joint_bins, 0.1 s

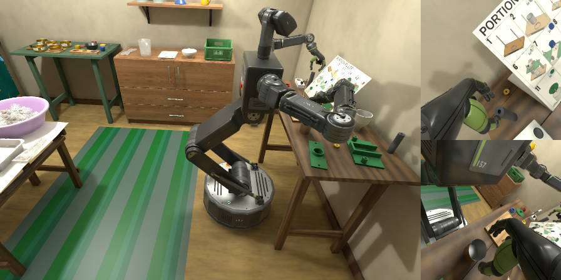R joints 85 56 -79 126 119 -71 -47, 293 -113 902, -1 0 -100, -41 91 0, 66, tips 15 6 124, 24 87 125, 6 88 125, -10 40 66, -21 39 60. L joints 94 77 -83 71 102 -66 -23, 514 533 936, 0 -1 -100, -97 26 0, 40, tips 15 -19 124, 24 -74 125, 7 -74 125, -10 -40 66, -22 -39 59. Torso joints 312. Base. Camera -188 -1151 1476, -2 80 -60, 100 5 3

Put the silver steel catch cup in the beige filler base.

125 128 127 127 127 127 121 176 128 128 128 128 128 128 128 128 128 128 128 128 128 128 128 128 128 128 128 128 128 128 107 128 128 128 128 128 128 128 128 128 128 128 128 128 128 128 128 128 128 128
